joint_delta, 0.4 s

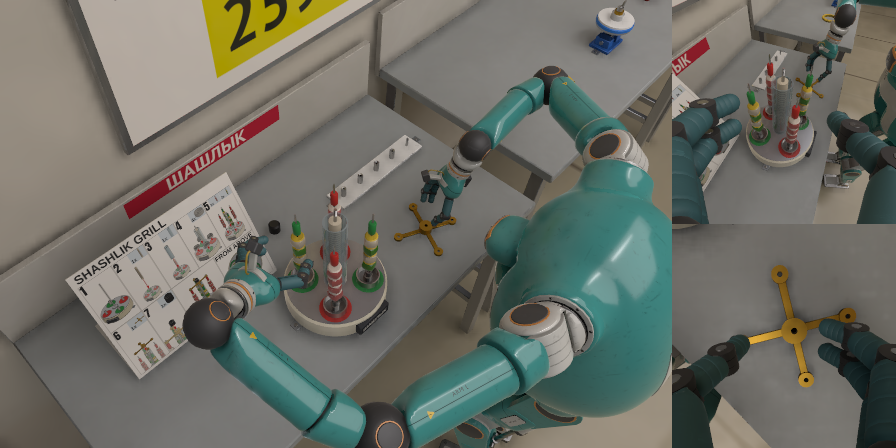R joints 62 65 -58 135 -116 79 -48, 373 -149 108, 24 19 -95, 64 -77 1, 57, tips 0 -38 146, 12 37 146, -12 37 147. L joints 68 83 -25 69 -35 97 -153, 472 346 451, 9 -88 -47, -100 -10 0, 73, tips 0 45 146, 12 -44 147, -12 -44 147. Torso joints 473. Base. Camera 91 804 1334, 31 -51 -80, -86 -51 0

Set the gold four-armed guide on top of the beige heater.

R451525485495465459472501t500500500i500500500m500500500 L500500500499500500500501t500500500i500500500m500500500 B500500500
